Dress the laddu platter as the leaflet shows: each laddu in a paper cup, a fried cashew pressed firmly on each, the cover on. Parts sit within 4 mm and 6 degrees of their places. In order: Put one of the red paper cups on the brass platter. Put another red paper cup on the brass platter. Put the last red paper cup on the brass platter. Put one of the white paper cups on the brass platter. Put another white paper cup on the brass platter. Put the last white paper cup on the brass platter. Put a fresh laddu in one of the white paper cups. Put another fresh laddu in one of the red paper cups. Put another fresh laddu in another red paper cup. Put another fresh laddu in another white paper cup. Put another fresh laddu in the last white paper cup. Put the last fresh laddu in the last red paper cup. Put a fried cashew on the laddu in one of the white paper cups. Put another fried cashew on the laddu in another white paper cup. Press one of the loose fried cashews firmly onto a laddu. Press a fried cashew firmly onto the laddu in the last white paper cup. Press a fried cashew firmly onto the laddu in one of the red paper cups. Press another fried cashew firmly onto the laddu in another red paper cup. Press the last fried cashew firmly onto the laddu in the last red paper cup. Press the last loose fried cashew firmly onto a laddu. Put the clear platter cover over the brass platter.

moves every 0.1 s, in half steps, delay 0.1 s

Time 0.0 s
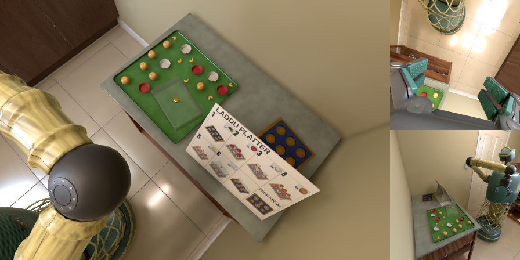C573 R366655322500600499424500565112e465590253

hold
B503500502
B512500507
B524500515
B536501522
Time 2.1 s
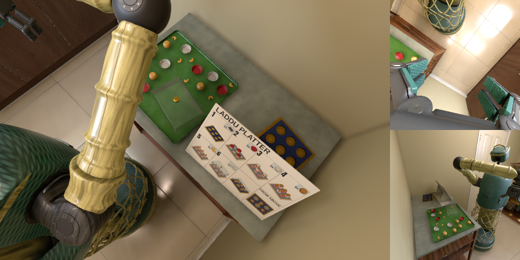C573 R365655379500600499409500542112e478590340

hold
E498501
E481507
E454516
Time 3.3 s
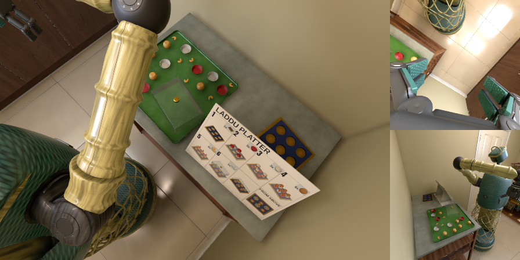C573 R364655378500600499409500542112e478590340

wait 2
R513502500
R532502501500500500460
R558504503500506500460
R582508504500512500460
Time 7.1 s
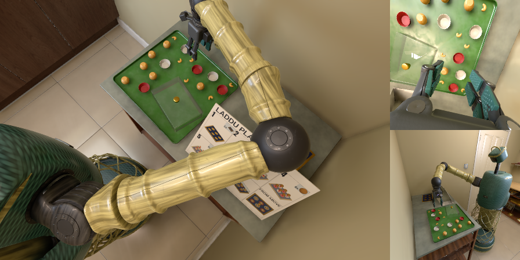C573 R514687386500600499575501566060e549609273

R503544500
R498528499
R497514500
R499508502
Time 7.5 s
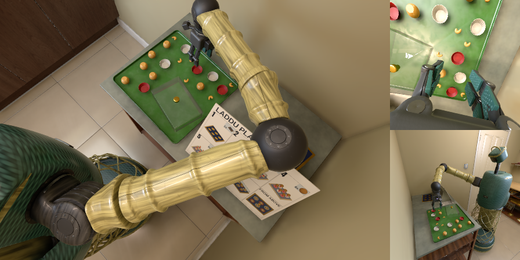C573 R515696386500600500575500566060e551613274

hold
R498500499
hold
hold
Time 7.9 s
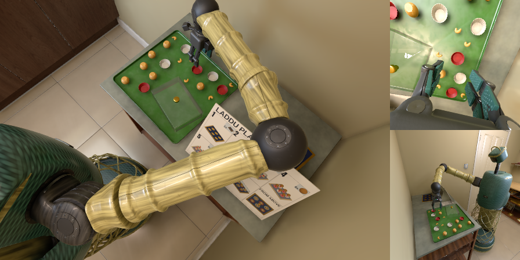C573 R515697386500600500575500566060e551613274

hold
hold
hold
R499500502
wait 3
R497498500e495488504
Re482460507
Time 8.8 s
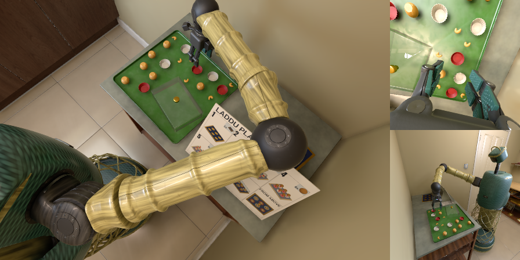C573 R515697387500600500575500566060e551613275

Re470436510
Re464430511
Re460430513
Re456430515
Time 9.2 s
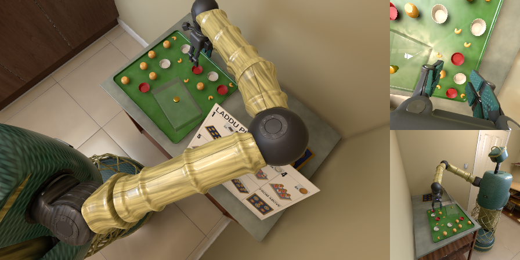C573 R514697387500600500575500566060e545602276

Re452430517
Re450434520
Re446436522
Re443438522
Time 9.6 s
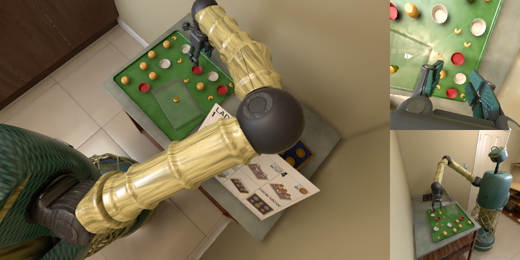C573 R515697387500600500575500566060e533584281

Re441442526
Re440444527
Re438448529
Re436452529
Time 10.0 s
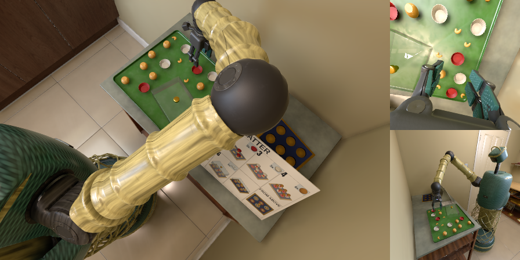C573 R515697387500600500575500566060e523575285

Re434456531
Re434460531
Re433464532
Re433470532
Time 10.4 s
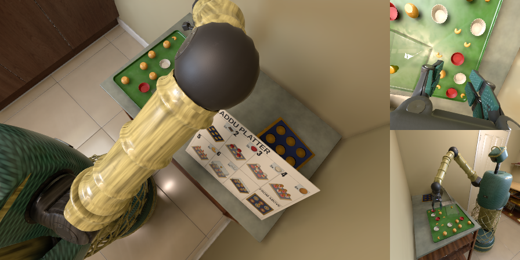C573 R515697387500600500575500566060e509565291

Re434474531
Re436476532
Re438480533
Re447486528
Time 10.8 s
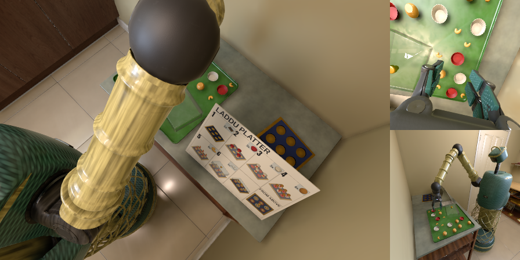C573 R515696387500600500575500566060e496559298

hold
hold
hold
R499512502e513508502
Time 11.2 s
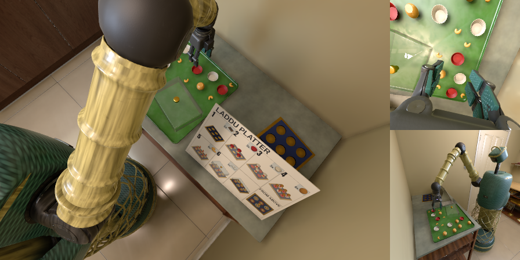C573 R515697387500600500575500566060e489558301

R496528505e530520503
R496552509e547536510
R492570514e558550519
R490580517e566562522
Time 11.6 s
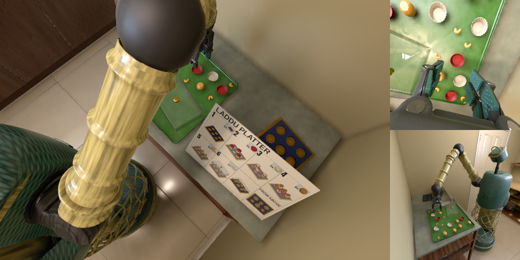C573 R514702388500600500575500566060e495562302

R491582516e568568519
R494574508e559562514
R499560502e546550509
R498542499e532536504
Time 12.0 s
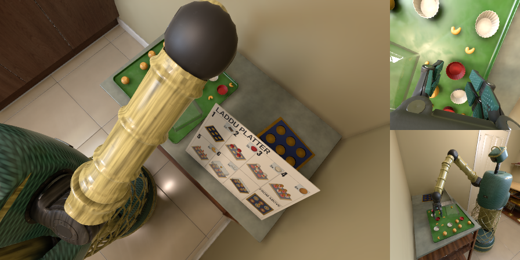C573 R512720391500600499575501566060e508575307

R498526499e522524501
R497512500
R499506502
hold
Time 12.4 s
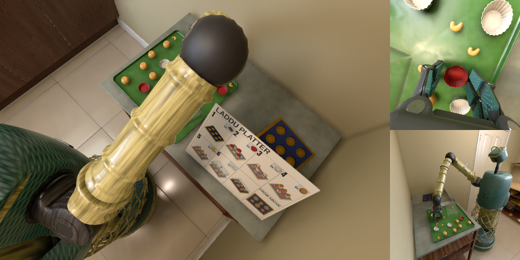C573 R512726390500600499575500566060e513581307

hold
hold
R498500499500500500482
hold
hold
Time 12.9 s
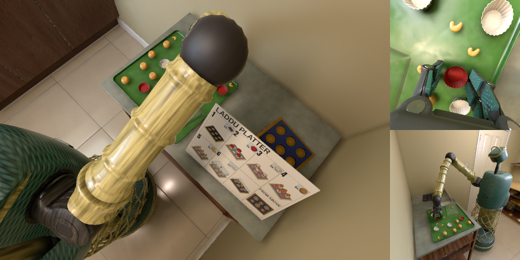C573 R512727391500600500575500566058e513581308

hold
R500492500
R500480500
R506460492
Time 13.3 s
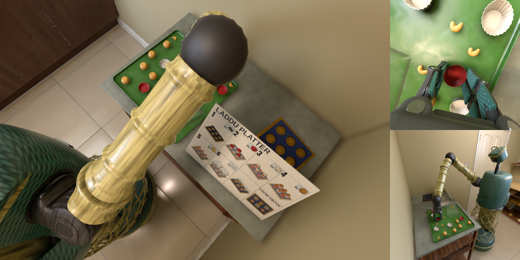C573 R512726391500600500575500566044e513580307

R516440482
R532432464500502500500e513462440
R552440444500508500500e517462428
R564456431500518500500e519470424
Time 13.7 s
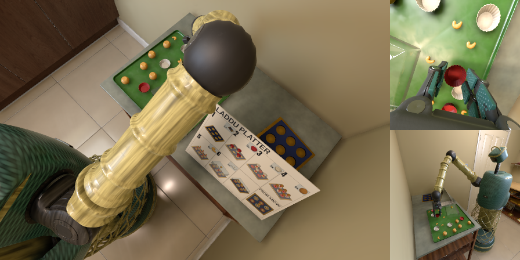C573 R516715387500600500576500565043e514575298

R570472427499528502500e518476429
R570482427499534502500
R568490426498536499500
R568494426498538499500e507484450
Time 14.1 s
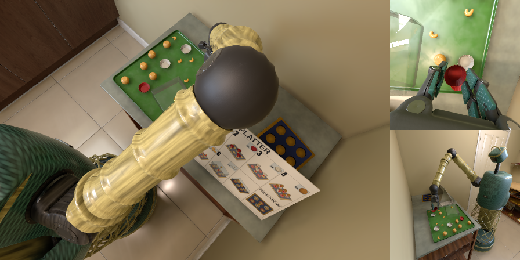C573 R530708372499600500586501550043e519569283

R567496428498538499500e506486455
R567498430498536499500e507490458
R568500429498536499500
R567500428500538500500e527506438
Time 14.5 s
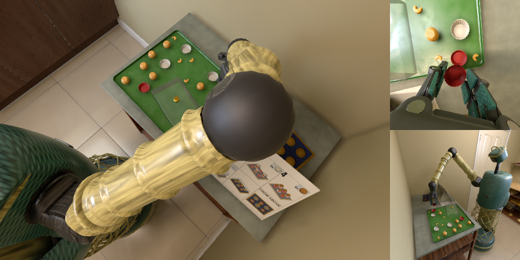C573 R545707356500600500597500525043e521566271

R567498428500538500500e529508434
R568500426498536499500e517504448
R567500430498536499500e507498460
R567498430498536499500e505498464
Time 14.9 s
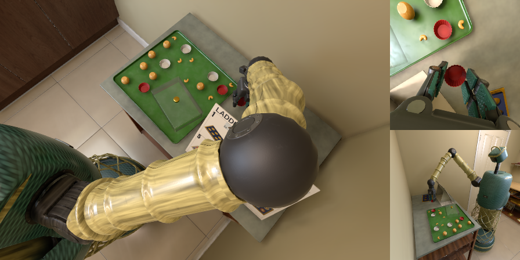C573 R560707340500600500600500497043e526567258

R567496428498536499500e504498465
R567500428498538499500e504500468
R568500429498538499500e504500471
R566500429498536499500e506502472
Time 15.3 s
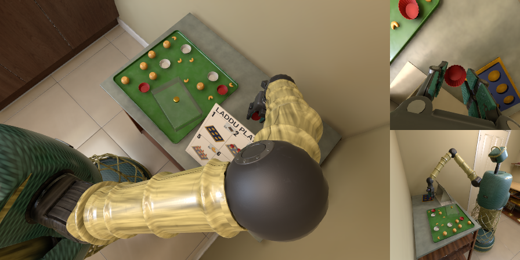C573 R577707323500600500594500466043e528568248

R567498428500536500500e506502472
R567498428500536500500
R567500428498536499500
R567502428498536499500
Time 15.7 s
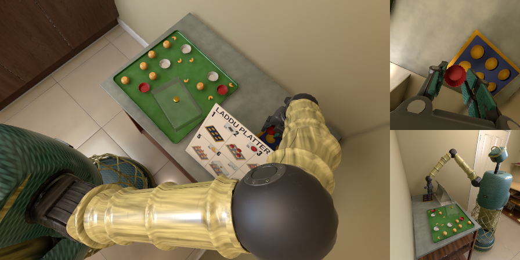C573 R591707307499600500582501442043e530569241

R567504428498536499500e510512483
R568508426498532499500e515516484
R570512427498524499500e520524477
R561520436498514499500e522528477
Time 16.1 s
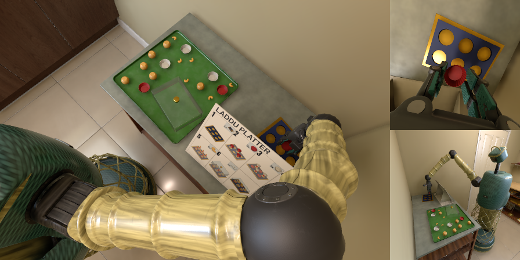C573 R606708291499600500565500424043e534573235

R540528453e522528484
R522528474e518522493
R507524490e512516501
R497514500e506510505
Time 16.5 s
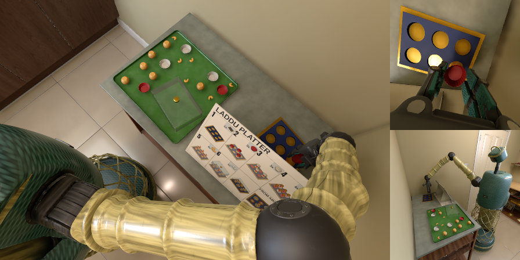C573 R615714283499600500562500421043e537578233

R493506502e505506504
hold
R493496502
hold
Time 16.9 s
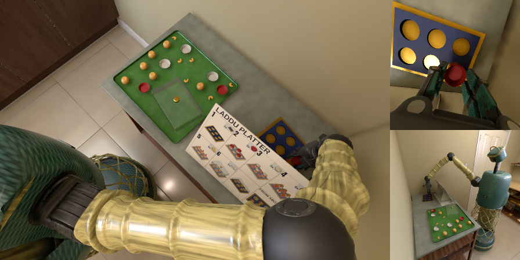C573 R615717282500600499562500421043e537578234

hold
hold
R497510500
R496522499503502500500
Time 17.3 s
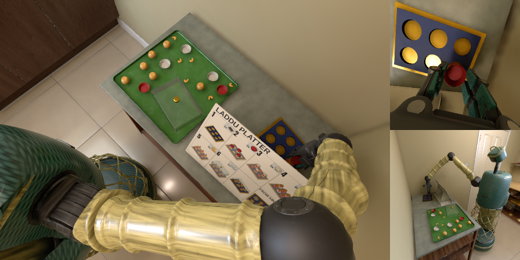C573 R614716282500600499562499421043e537577234

R497532498
R500538497
R502534497
R500522500
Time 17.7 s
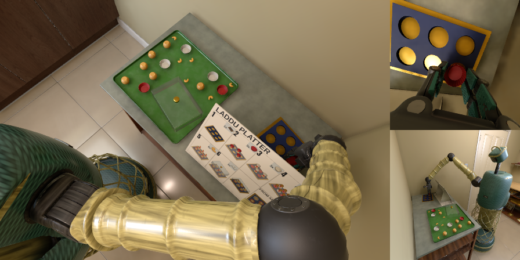C573 R613723282500600500561500421043e541583234

R498506503
R493502502
hold
hold
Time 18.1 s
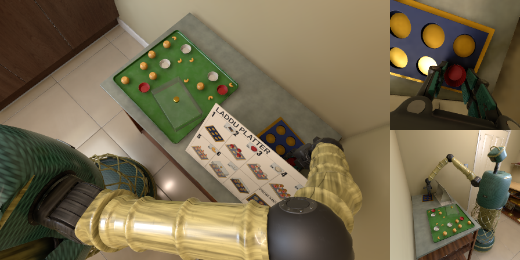C573 R614726282500600500561501421043e541583234

R493494502
hold
hold
hold
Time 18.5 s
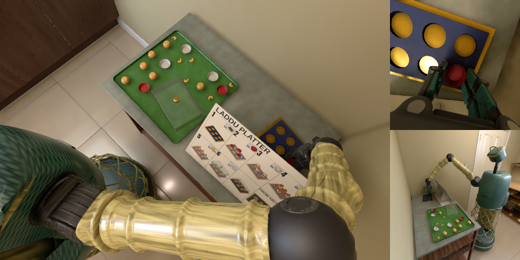C573 R614725282500600500561500421043e540581235

R500502500499500502507
hold
R503504500500500500500
hold
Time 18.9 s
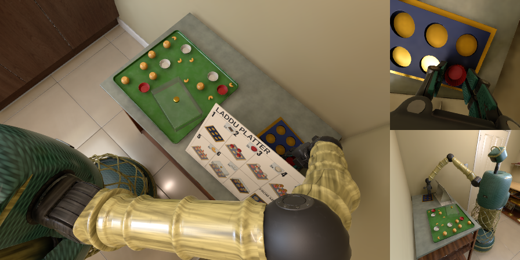C573 R613725283500600500561500421050e541583234

R504496498
R501484498
R490462510500500500510e482474504
R470444530500498500500e472460514
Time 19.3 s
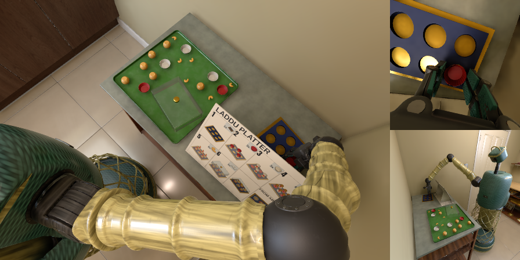C573 R614724282500600500561500421050e541583234

R450442553498488499500e470460517
R435456566498476499500e478474516
R432470571500468500500e489488514
R437480568500464500500
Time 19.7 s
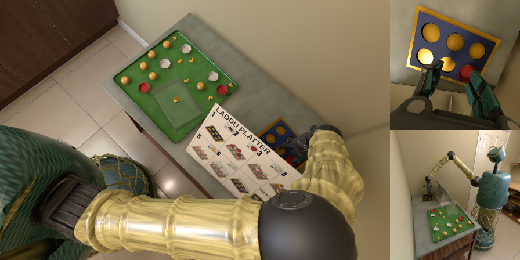C573 R606714291500600500568500427060e533573238

R443488562500460500500
R448496559500460500500
R454502555502462501500
R456506555502462501500e509510512
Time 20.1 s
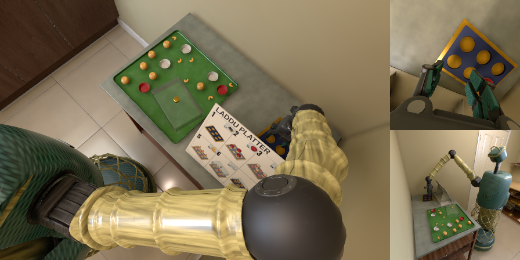C573 R593710305501600499586499449060e531571241

R459508554500462503500e504504518
R452502557502462501500e503504520
R444496561500462500500
R443494560500462500500
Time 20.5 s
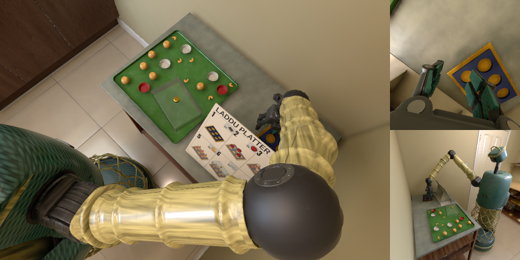C573 R583712317500600500597500475060e532572245

R444496561500462500500
R446498559502462501500e503508522
R451500556502462501500e501506526
R454504555502462501500
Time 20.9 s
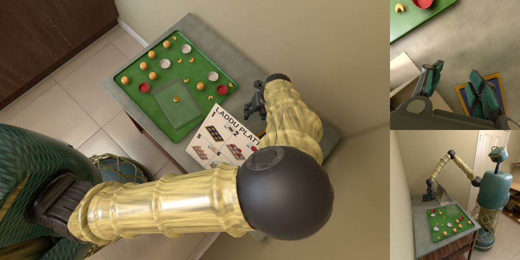C573 R571711331500600499600500504060e532572250

R451502558500464500500
R446500559500462500500
R446498559503462500500
R448502559503462500500e501510536
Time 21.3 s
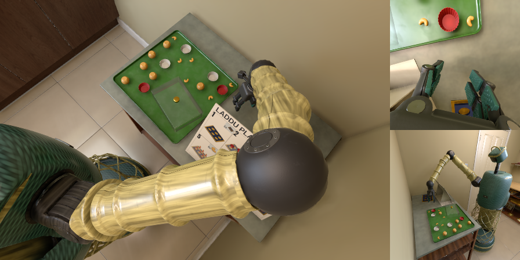C573 R561712343500600499595500532060e532574257

R447506560500464500500e497510548
R441512568500466500500e496514555
R442518567502474501500e494514558
R454526551502488501500e492514554
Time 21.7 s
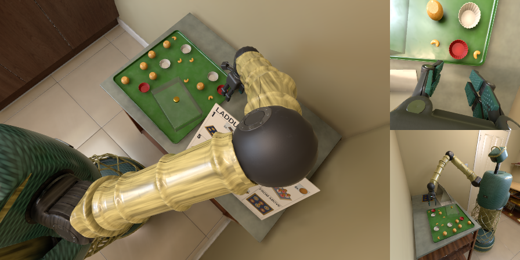C573 R549713356500600499583500556060e532576267

R472530531
R488528513
R496518502
R498512499
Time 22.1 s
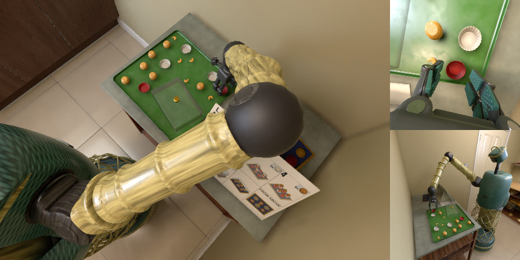C573 R542719364500600500579500561060e531579276

hold
hold
hold
hold
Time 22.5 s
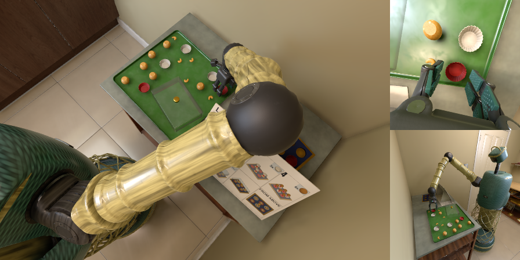C573 R542721364500600500579500561060e531580277

R499510502
R498520506
R498524506
R499522502
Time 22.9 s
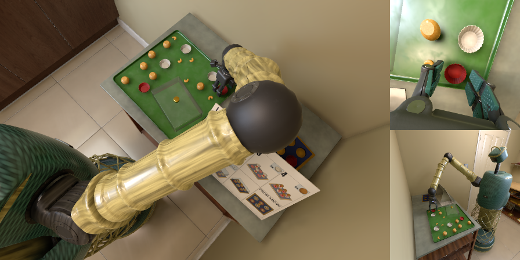C573 R542723365500600500579500561060e532581278

R498516499
R500508500
R499504502
hold
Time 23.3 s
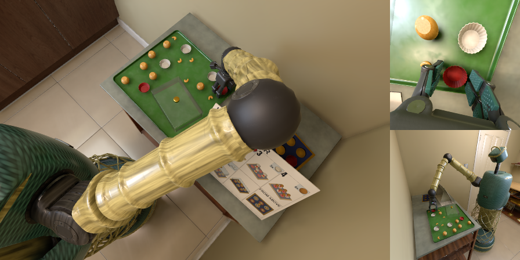C573 R542727365500600500579500561060e532583280

hold
hold
R500498500500498500482
hold
hold
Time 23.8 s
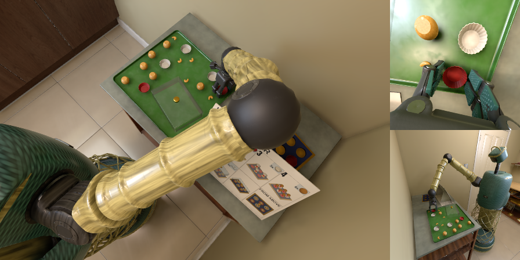C573 R542727365500600500579500561049e532583280

hold
R498492499
R498480499
R508460493500502500500e493478480
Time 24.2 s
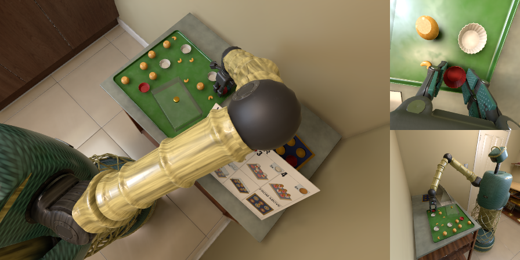C573 R542726365500600500579500561044e532583280

R523440480
R541438466500510500500
R555452454500524500500
R562470451498532499500e500484453
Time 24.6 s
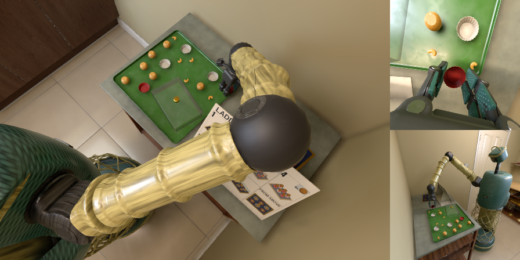C573 R549714359500600501582500557043e532578271

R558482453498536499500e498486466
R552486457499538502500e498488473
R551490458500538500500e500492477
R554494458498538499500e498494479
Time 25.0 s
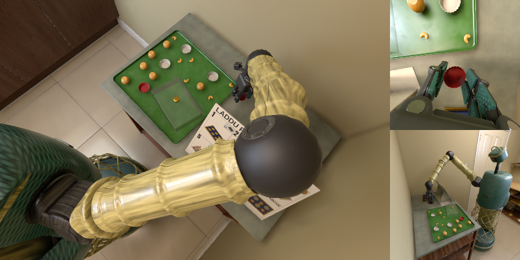C573 R561710350499600500595501532043e533576262

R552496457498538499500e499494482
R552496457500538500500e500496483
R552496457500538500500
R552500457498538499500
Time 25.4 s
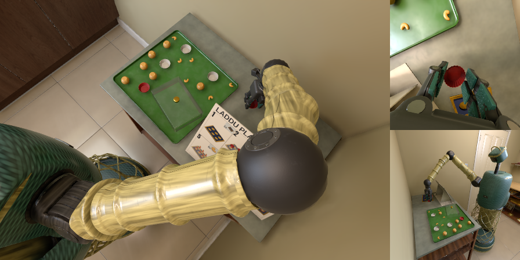C573 R573709340500600501600500504042e533575257

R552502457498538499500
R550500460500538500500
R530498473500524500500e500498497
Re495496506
